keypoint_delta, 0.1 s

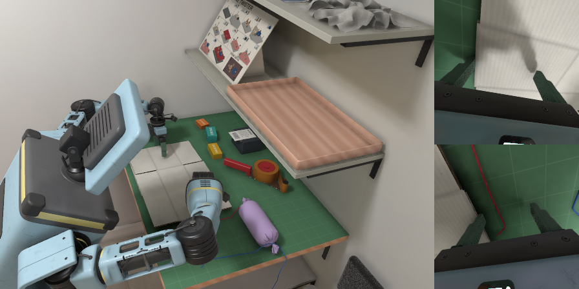R 15 1017 916, 1 100 -4, 39 -4 -92, 86. L -191 1015 1372, 9 98 -19, 40 -21 -89, 110. Base. Camera 1861, 4 58 82, 100 -7 0

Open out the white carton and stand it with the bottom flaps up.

R495478508495498510500504502 L498497506507481482516506468 B500500500
